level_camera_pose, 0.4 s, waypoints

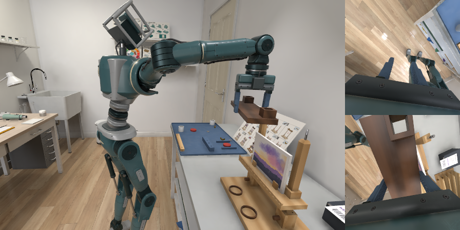R 275 140 582, 0 100 0, 99 0 -13, 81. L -261 217 1448, -1 100 -1, 65 0 -76, 46. Base. Camera 514, 1 28 96, 100 -3 0
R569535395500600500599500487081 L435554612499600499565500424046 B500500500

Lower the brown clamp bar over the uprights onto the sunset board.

R571530386500600500600500506072
